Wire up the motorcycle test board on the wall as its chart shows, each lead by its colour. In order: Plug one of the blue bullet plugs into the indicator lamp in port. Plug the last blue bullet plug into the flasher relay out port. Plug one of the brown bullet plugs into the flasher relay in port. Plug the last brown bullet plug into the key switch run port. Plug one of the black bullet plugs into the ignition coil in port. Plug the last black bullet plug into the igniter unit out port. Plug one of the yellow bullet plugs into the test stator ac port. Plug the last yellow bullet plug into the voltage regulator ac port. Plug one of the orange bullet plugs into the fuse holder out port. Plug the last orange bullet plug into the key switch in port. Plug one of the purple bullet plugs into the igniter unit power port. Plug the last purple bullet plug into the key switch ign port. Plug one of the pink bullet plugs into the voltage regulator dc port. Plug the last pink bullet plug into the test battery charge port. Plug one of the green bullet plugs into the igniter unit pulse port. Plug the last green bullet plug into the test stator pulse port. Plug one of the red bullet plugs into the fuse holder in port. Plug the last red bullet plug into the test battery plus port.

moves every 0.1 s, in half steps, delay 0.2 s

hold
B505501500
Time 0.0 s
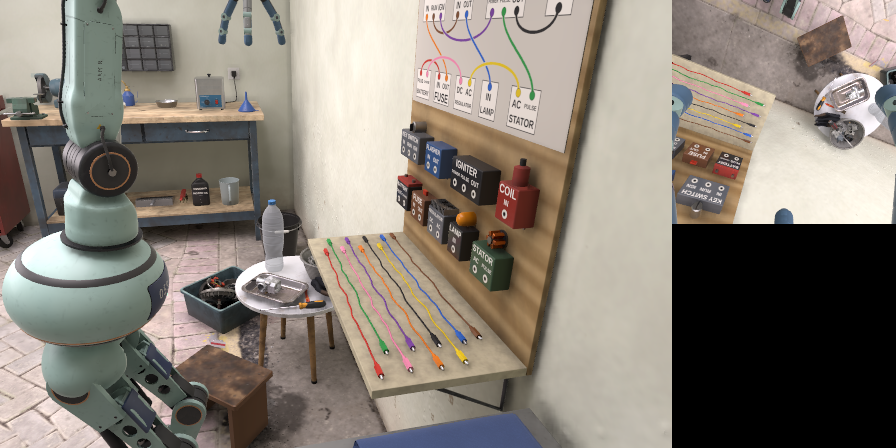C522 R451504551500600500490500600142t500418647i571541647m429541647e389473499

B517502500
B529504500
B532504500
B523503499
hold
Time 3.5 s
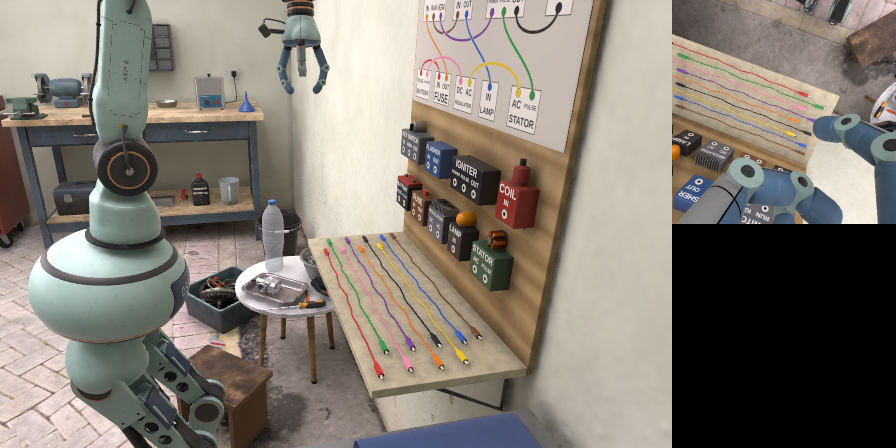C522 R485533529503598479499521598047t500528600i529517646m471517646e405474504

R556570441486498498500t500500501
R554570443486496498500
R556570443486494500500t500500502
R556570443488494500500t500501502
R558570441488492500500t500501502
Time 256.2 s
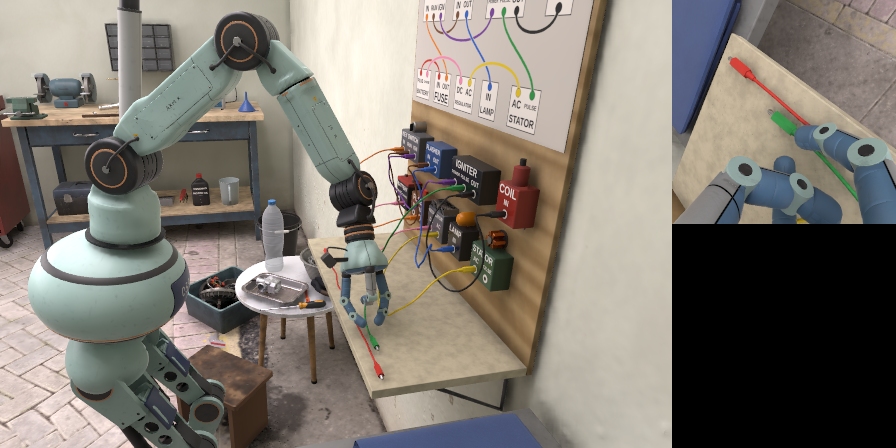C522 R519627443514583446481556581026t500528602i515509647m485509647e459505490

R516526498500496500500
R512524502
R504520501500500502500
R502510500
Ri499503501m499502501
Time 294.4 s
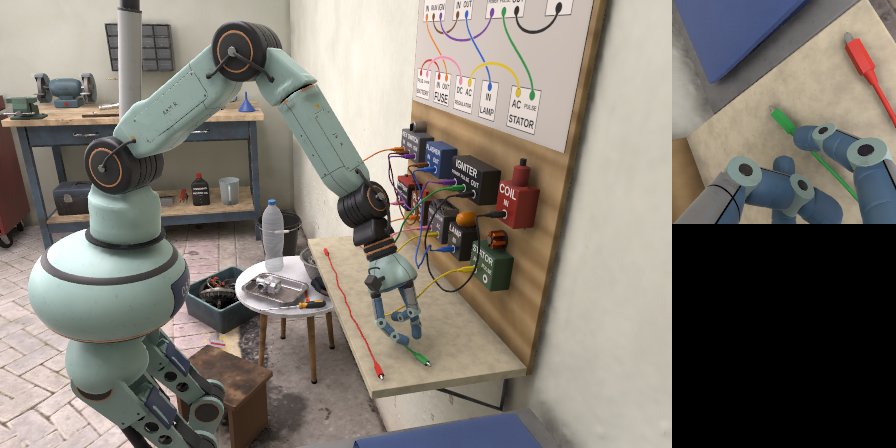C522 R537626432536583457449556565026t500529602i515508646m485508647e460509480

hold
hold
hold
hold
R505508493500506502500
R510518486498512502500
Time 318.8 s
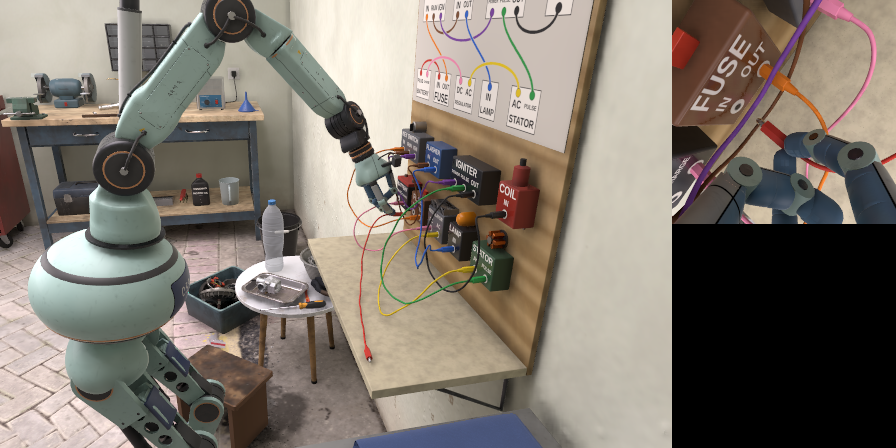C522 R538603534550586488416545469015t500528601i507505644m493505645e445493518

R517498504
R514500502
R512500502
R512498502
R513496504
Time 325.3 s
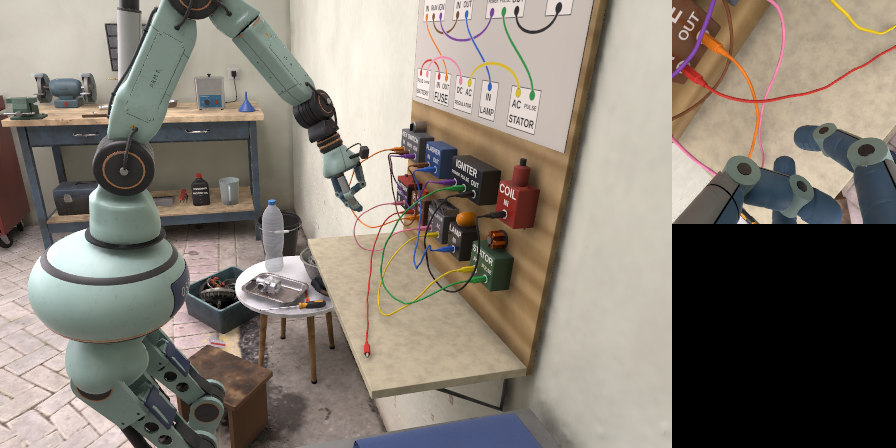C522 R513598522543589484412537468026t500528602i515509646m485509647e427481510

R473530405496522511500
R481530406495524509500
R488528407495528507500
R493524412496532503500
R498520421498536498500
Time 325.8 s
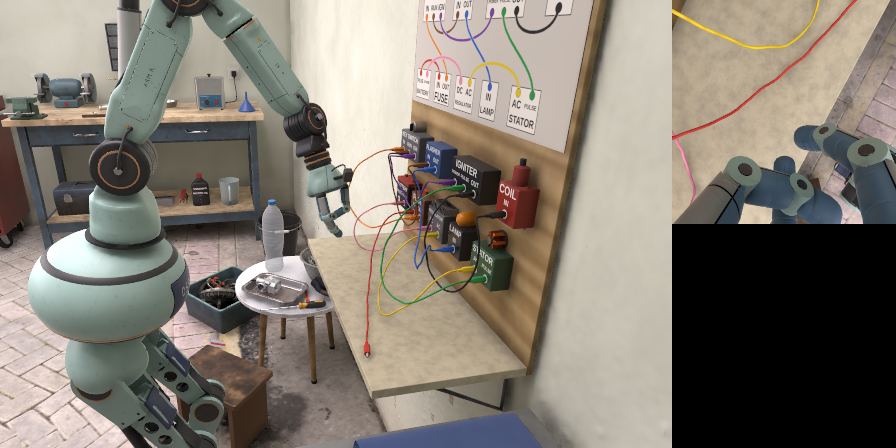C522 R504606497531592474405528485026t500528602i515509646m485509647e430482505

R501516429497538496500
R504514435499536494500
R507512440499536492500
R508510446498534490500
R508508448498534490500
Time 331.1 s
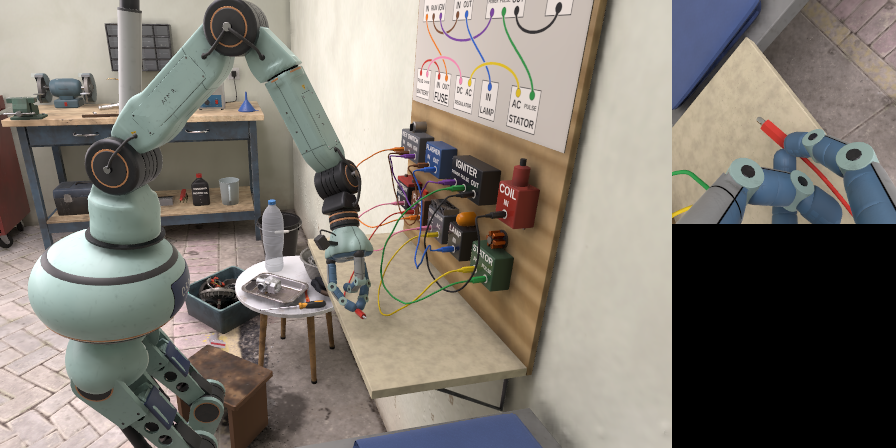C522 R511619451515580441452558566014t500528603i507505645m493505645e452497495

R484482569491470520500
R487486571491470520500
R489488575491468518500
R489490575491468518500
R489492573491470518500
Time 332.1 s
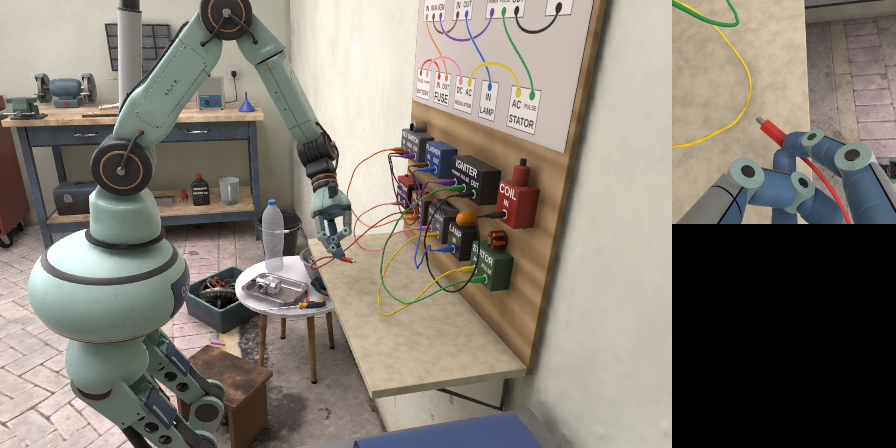C522 R504611491525575438410541513014t500528601i507505646m493505645e444492515

R485490585490468514500
R481490590488468512500
R481490598487466510500
R479490600489468506500
R477490603490470502500
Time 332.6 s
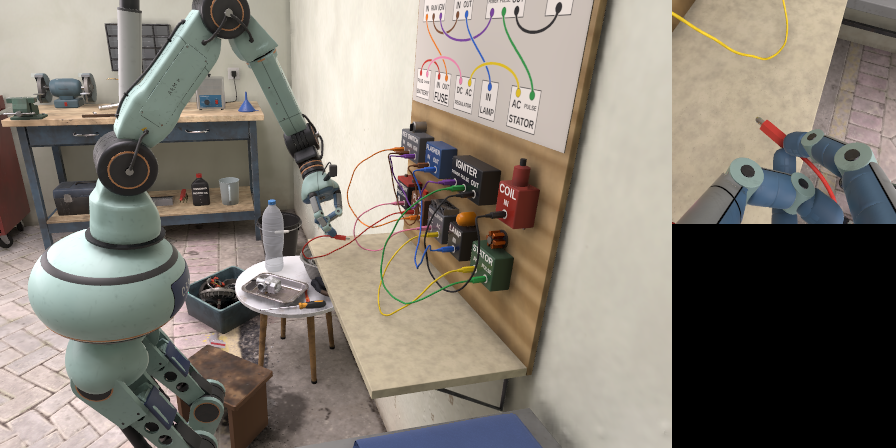C522 R500608516536571440407530479014t500528601i507504646m493505645e439491526

R475488603494474499500
R475488603493476497500
R480488604495478497500
R488490605495482497500
R504490605497486496500
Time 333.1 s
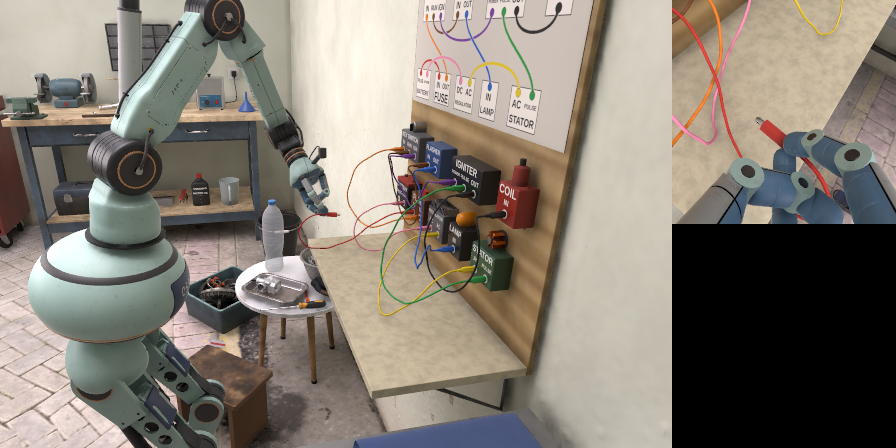C522 R494605545551566445415528455014t500528601i507504646m493505645e433493538

R518492602497492496500
R539492595500496498500
R559492584
R582494562502500500500
R597498538
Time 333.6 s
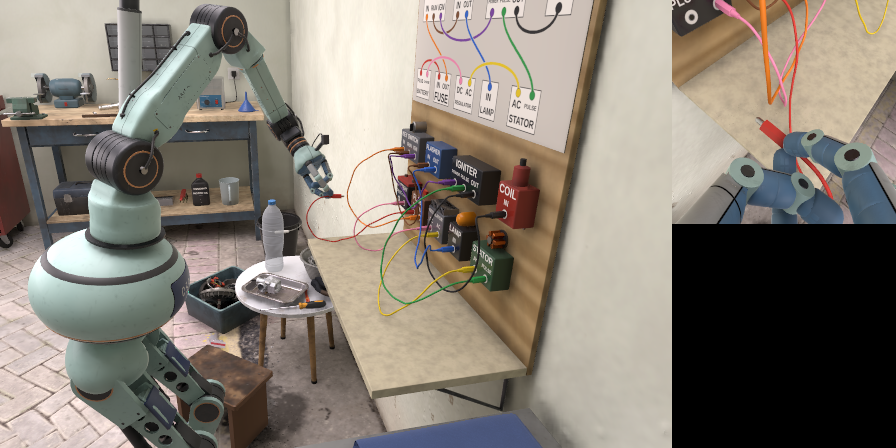C522 R502602571556564447419529449014t500528601i507504645m493505645e434502551

R601502499
R596506469
R573508448
R549506440
R530504447
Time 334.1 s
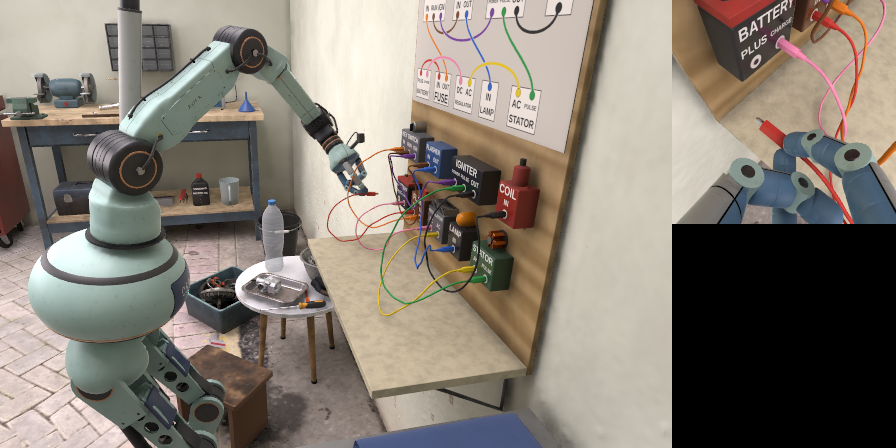C522 R526603570556564447419529450014t500528601i507504645m493505645e445511551

R520504460
R511502478
hold
hold
hold
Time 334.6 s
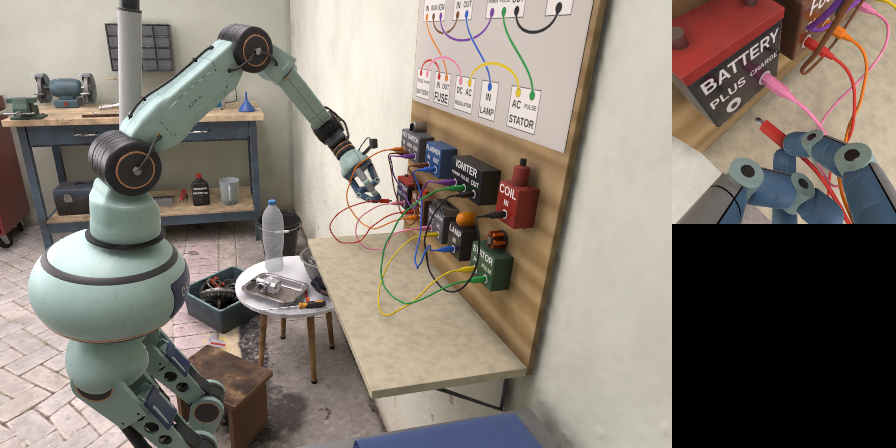C522 R531604561556564448419530449014t500528601i507504645m493505645e447509546

R505500503501500496500
R509498509501498494500
R514498510501498494500
R515500508501500494500
R515500504501500496500
R514500502
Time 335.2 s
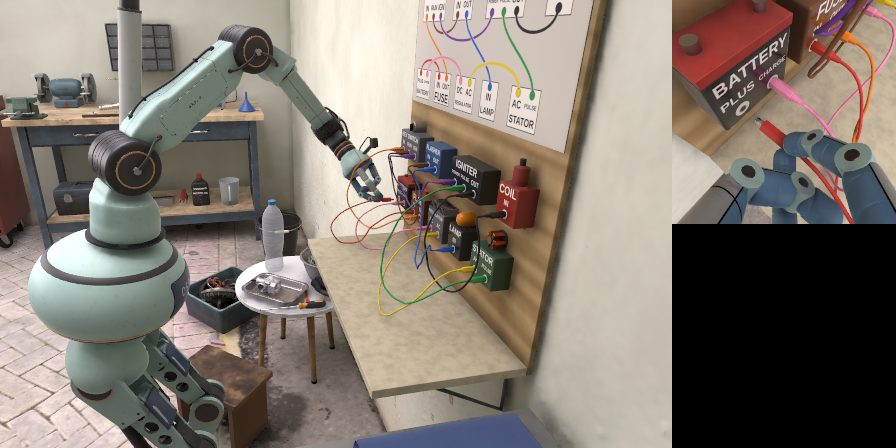C522 R533604563559562449421533449014t500528601i507504645m493505645e448511547

R512500502
R511498504
R511498504
R511498504
R513498504t500500502
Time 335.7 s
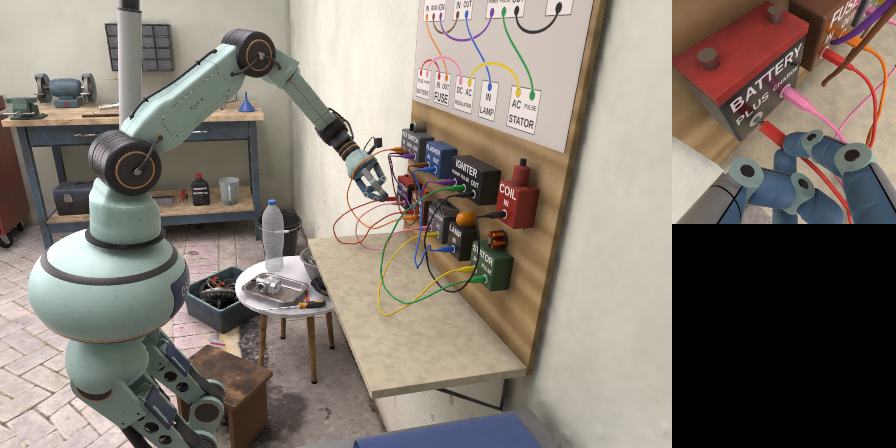C522 R536603564560562449421534449015t500528601i506505646m493506646e449512548

R513498504
Ri490494494m510494494
Rt500500498m510492493
hold
hold
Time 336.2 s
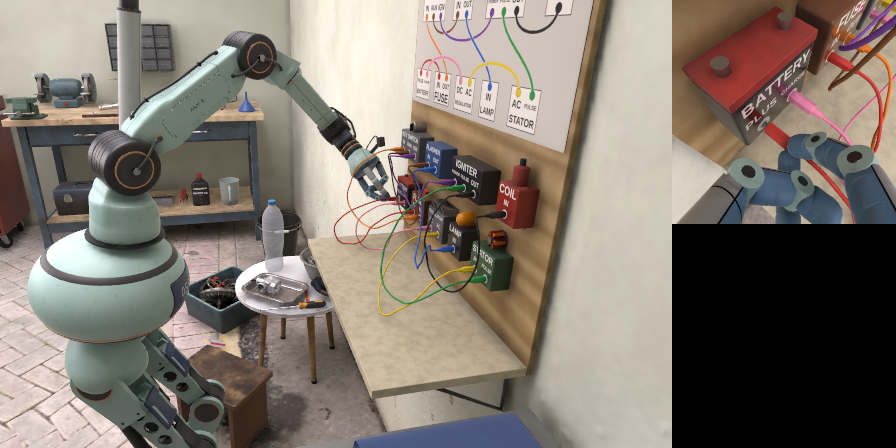C522 R538603564559562449421534449017t500528601i507508646m493508646e450513548

hold
R510502502
R514502502
hold
R510500502
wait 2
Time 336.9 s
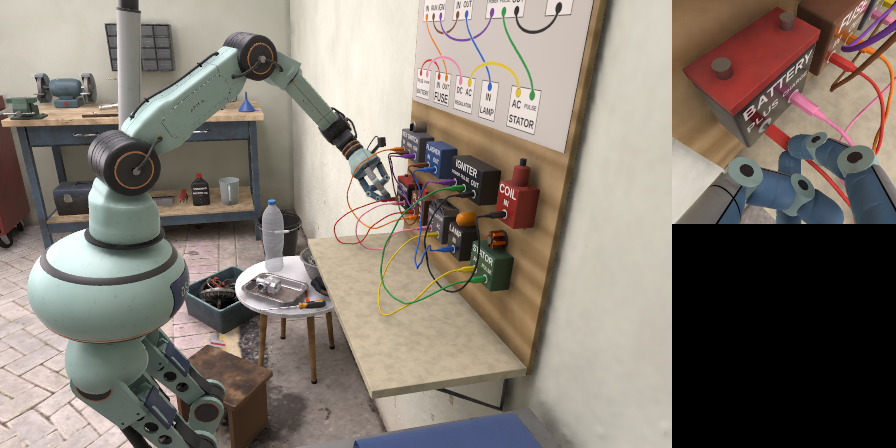C522 R538603564559562449421534449019t500528600i506509646m493510646e450514548

Ri493490494m507491495
Rt500499499i489488491m512487490
hold
Rm512488491
Rt500500501i488491492m512490492
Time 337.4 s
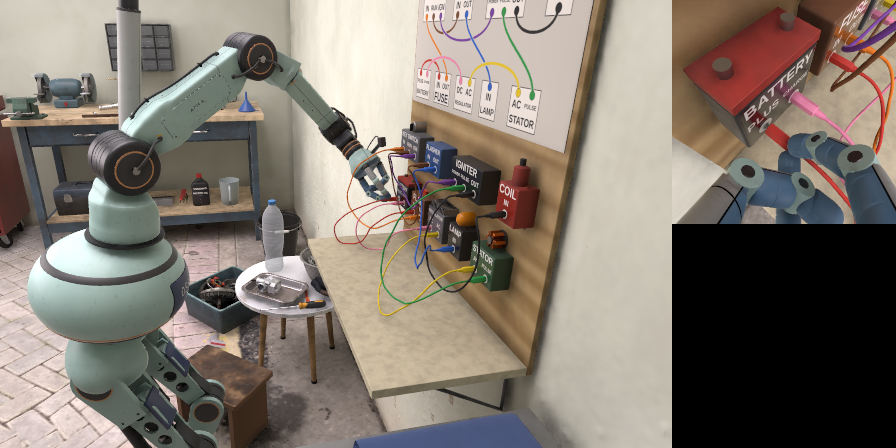C522 R538603564559562449421534449017t500528599i507507646m493508645e450514548

hold
Rt500501502
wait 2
R515500504
R517500504
R517502504
R517500505
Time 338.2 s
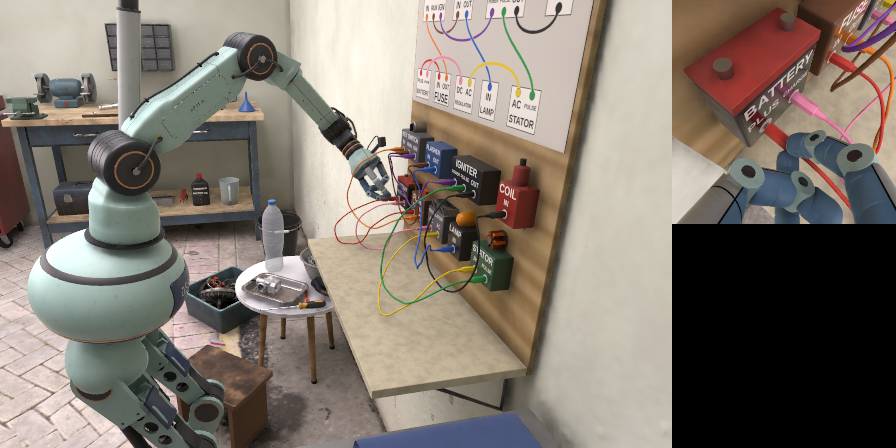C522 R539603564559562449421534449016t500528602i507507646m493507645e450514548

R519500505
R521500505
hold
R516502502
R508504499
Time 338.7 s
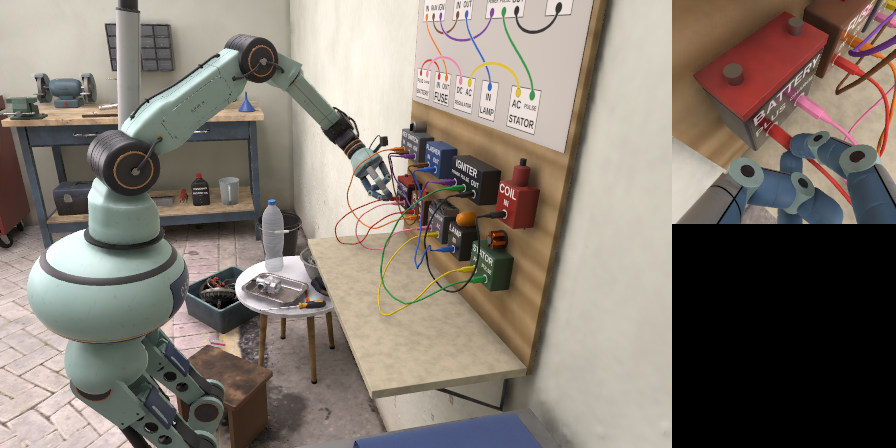C522 R540603565559562448420534450021t500528601i508511647m493512646e451515549

R502504498
R502502498
hold
hold
Rt500499498i503502499m496502499
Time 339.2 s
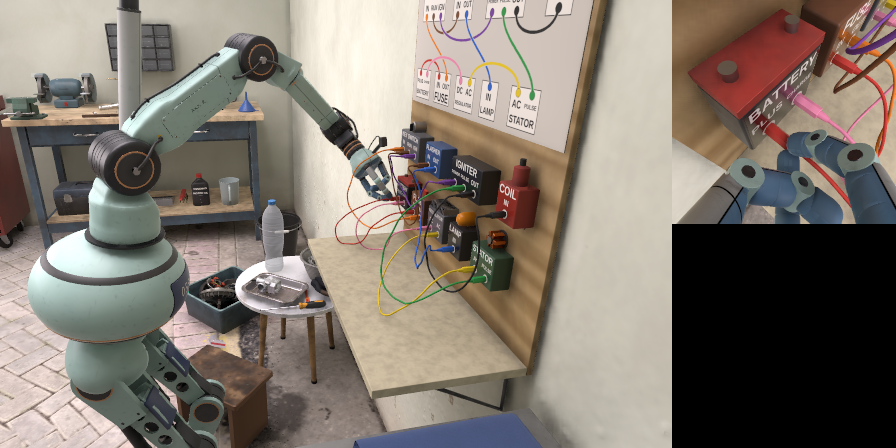C522 R539603564559562449421534449016t500528602i508506646m493507645e450514548

Rt500499499i507504499m493504499
Rm492504499
Rt500500501i508504500m492504499
R500500500i504502501m495502501
Rt500501501i501499501m499499502
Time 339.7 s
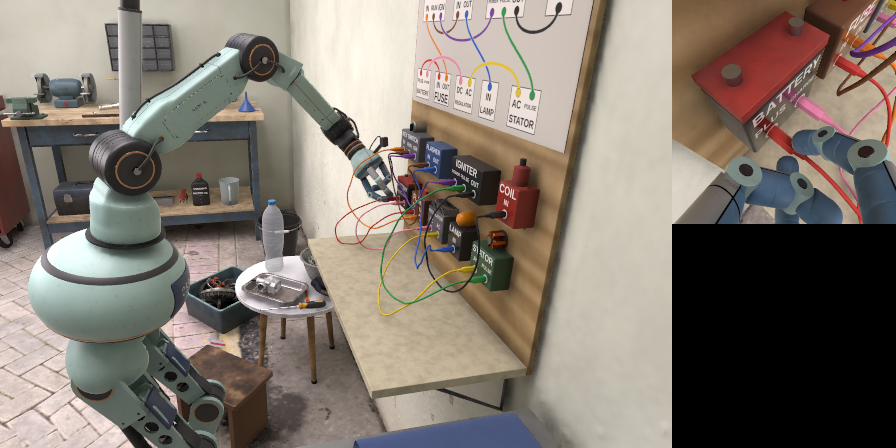C522 R540603565560562449421534449026t500528600i514510645m486511644e451514548

Rt500501502i500498502m501497503
Ri499498501
hold
hold
R485490508500496502500m500499500
R467480521500494502500
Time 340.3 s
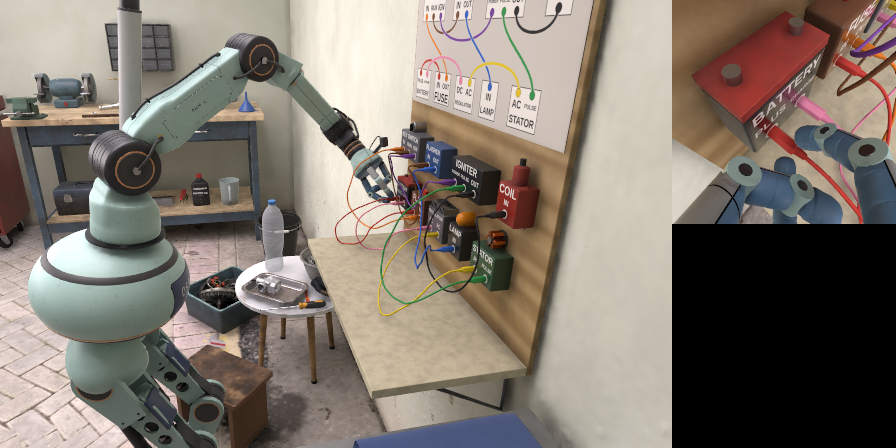C522 R540603565560562449421534449027t500529603i515509646m485509647e451514548

R449474536500490502500
R438476546498486502500
R428478545497482505500
R419480537495482507500
R410480518495484509500
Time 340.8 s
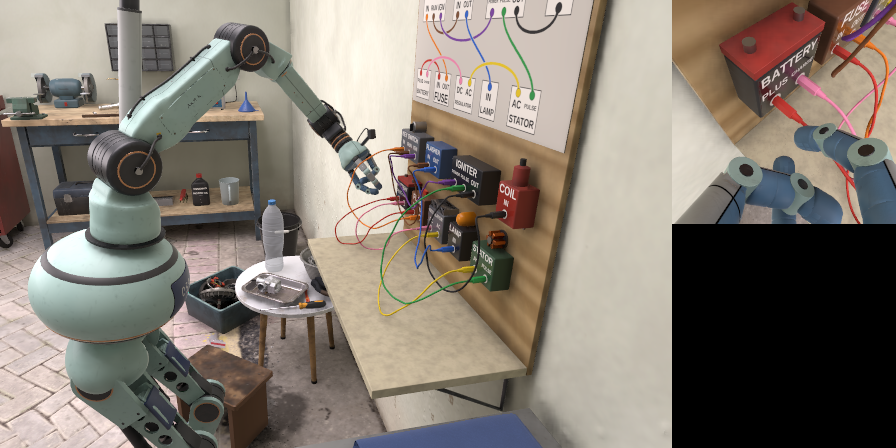C522 R528598573564563455426533441027t500529603i515509646m485509647e441506549

R406480504493484509500
R406480494491484509500
R403480491491484509500
R403478489493484507500
R407480488493484507500
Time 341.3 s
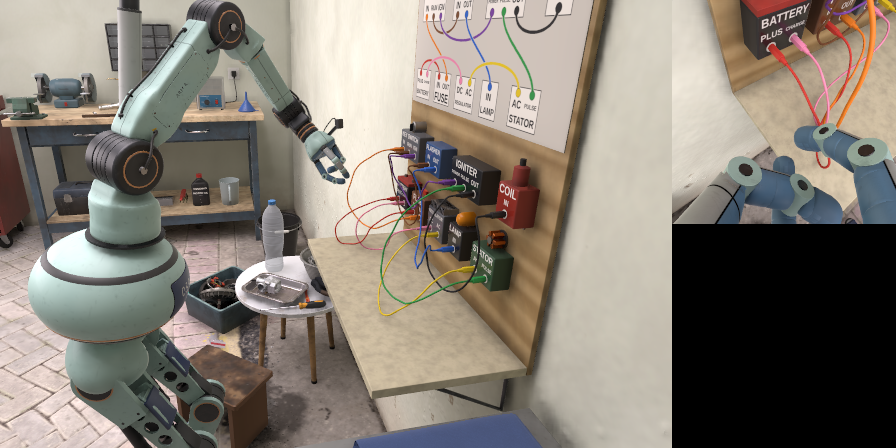C522 R504593577566565462435524428026t500529603i515509646m485509647e428493544

R419482488493484507500
R430486491495486505500
R446490494497488505500
R465492495496492503500
R481496497498496502500
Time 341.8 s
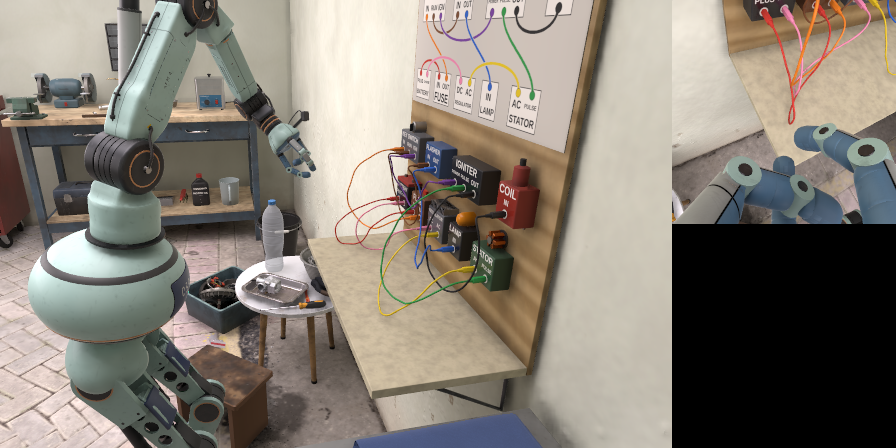C522 R481588574569566469446517418027t500529603i515509646m485509647e416484536

hold
hold
hold
hold
hold
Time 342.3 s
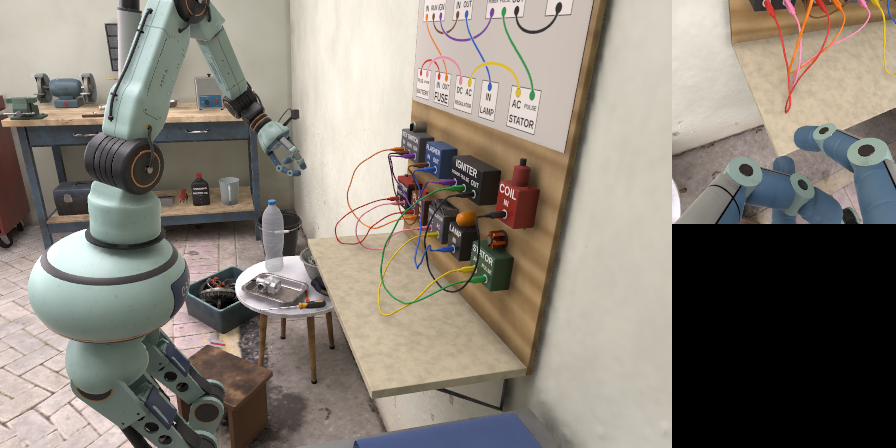C522 R478587574569566470448516416027t500529603i515509646m485509647e415483535

hold
hold
hold
hold
hold
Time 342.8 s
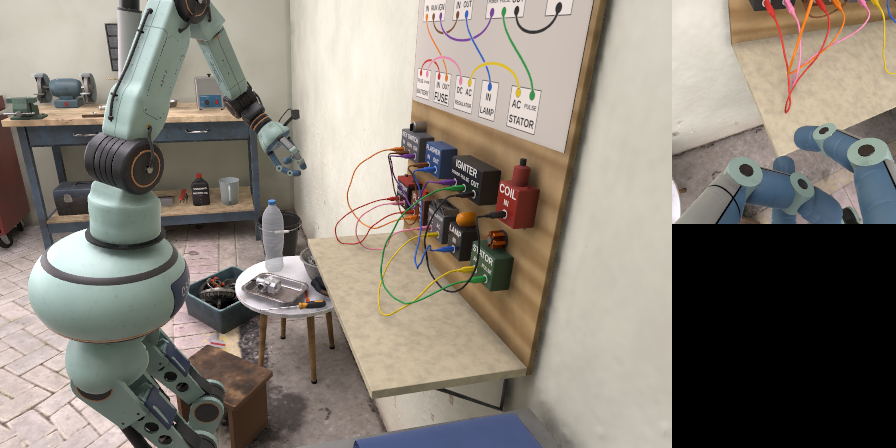C522 R478587574569566470448516416027t500529603i515509646m485509647e415483535

hold
hold
hold
hold
hold
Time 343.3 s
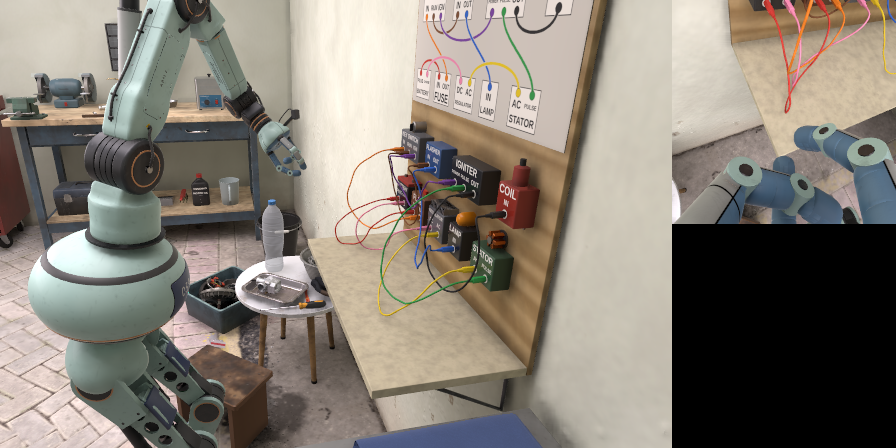C522 R478587574569566470448516416027t500529603i515509646m485509647e415483535

done
